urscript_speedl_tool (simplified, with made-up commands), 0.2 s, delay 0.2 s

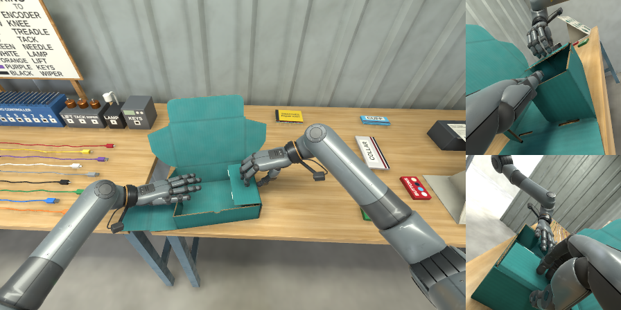R 64 533 400, -36 93 -1, -93 -36 -6, 27, tips 17 26 124, 25 67 124, 6 70 124, -15 71 121. L -179 614 368, 40 91 10, -78 40 -48, 26, tips 57 -104 74, 33 -140 100, 6 -152 102, -22 -145 96. Base. Head 0 46. Camera 626, 0 72 70, 100 0 0

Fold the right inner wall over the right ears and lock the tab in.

right: speedl(in_tool([0.000, 0.000, 0.000, 0.00, 0.00, 0.00]), a=5)
right: rq_move(185)
right: set_thumb([0.000, 0.000, 0.000])
right: set_index([0.000, 0.000, 0.000])
right: set_middle([0.000, 0.000, 0.000])
right: set_ring([0.000, 0.000, 0.000])
left: speedl(in_tool([-0.035, -0.017, -0.007, 0.13, -0.40, 0.20]), a=5)
left: rq_move(184)
left: set_thumb([0.000, 0.000, 0.000])
left: set_index([0.000, 0.000, 0.000])
left: set_middle([0.000, 0.000, 0.000])
left: set_ring([0.001, 0.008, 0.008])
set_base([0.000, 0.000, 0.00])
set_head([0.00, 0.00])
